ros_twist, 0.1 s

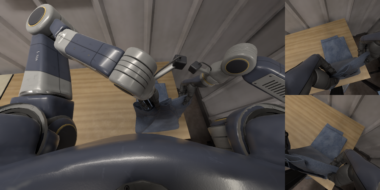R 252 -190 1144, -59 16 -79, 80 21 -56, 5, tips 12 33 125, 22 53 126, 3 54 127, -13 49 122, -28 49 109. L 213 -59 1197, -41 -42 -81, -82 -23 53, 4, tips 14 -34 126, 21 -51 126, 4 -54 127, -13 -48 122, -28 -49 110. Base. Head 0 66. Camera 93 -2 1564, 41 0 -91, 0 -100 0

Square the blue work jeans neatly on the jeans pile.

right_twist: {linear: {x: 0.010, y: -0.004, z: -0.040}, angular: {x: 0.01, y: -0.03, z: -0.08}}
right_gripper: {position: 0.000}
right_thumb: {thumb_x: 0.000, thumb_y: 0.000, thumb_z: 0.000}
right_index: {index_x: 0.000, index_y: 0.000, index_z: 0.000}
right_middle: {middle_x: 0.000, middle_y: 0.000, middle_z: 0.000}
right_ring: {ring_x: 0.000, ring_y: 0.000, ring_z: 0.000}
right_little: {little_x: 0.000, little_y: 0.000, little_z: 0.000}
left_twist: {linear: {x: 0.022, y: -0.004, z: -0.043}, angular: {x: 0.01, y: 0.01, z: -0.05}}
left_gripper: {position: 0.000}
left_thumb: {thumb_x: 0.000, thumb_y: 0.000, thumb_z: 0.000}
left_index: {index_x: 0.000, index_y: 0.000, index_z: 0.000}
left_middle: {middle_x: 0.000, middle_y: 0.000, middle_z: 0.000}
left_ring: {ring_x: 0.000, ring_y: 0.000, ring_z: 0.000}
left_little: {little_x: 0.000, little_y: 0.000, little_z: 0.000}
cmd_vel: {linear: {x: 0.000, y: 0.000}, angular: {z: 0.00}}
head: {pan: 0.00, tilt: 0.00}
